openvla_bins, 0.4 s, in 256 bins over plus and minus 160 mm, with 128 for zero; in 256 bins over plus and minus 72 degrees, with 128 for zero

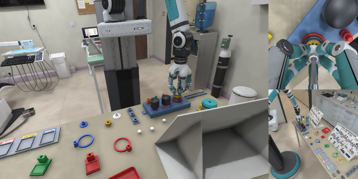R 228 3 727, 7 87 48, -11 -47 87, 26, tips 0 -21 146, 20 -6 147, 12 17 146, -12 17 147, -20 -6 146. Base. Camera 1319, -7 -87 -48

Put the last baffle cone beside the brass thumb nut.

127 128 127 128 128 128 33 128 130 128 125 129 128 126 126 128 130 125 128 130 129 128 128 128 128
